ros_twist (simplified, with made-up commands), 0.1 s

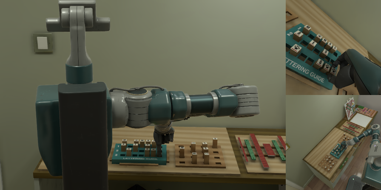R 417 -316 50, 0 -1 -100, 97 -24 0, 6, tips 15 31 124, 16 61 125, 7 45 62, -10 43 56, -22 41 51. Base. Camera -1240 45 830, 94 -17 -31, -17 -98 0

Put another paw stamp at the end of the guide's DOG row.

twist: {linear: {x: 0.000, y: 0.000, z: 0.000}, angular: {x: 0.00, y: 0.00, z: 0.00}}
gripper: {position: 0.010}
thumb: {thumb_x: -0.002, thumb_y: -0.027, thumb_z: 0.002}
index: {index_x: -0.001, index_y: 0.020, index_z: 0.002}
middle: {middle_x: 0.000, middle_y: 0.000, middle_z: 0.000}
ring: {ring_x: 0.000, ring_y: 0.000, ring_z: 0.000}
little: {little_x: 0.000, little_y: 0.000, little_z: 0.000}
cmd_vel: {linear: {x: 0.000, y: 0.000}, angular: {z: 0.00}}
